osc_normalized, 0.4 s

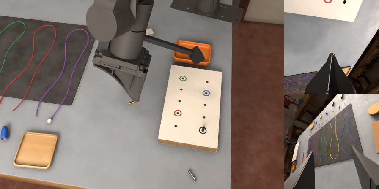R 306 -376 134, 72 56 -40, 24 -75 -62, 75. L 461 245 74, 37 -11 -92, 92 19 35, 4. Camera 792 385 592, -53 -21 -82, -36 93 0

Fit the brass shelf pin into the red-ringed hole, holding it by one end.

[0.000, 0.000, 0.000, 0.000, 0.000, 0.000, -1.00, -0.025, 0.178, 0.013, 0.417, 0.127, 0.028, 1.00]
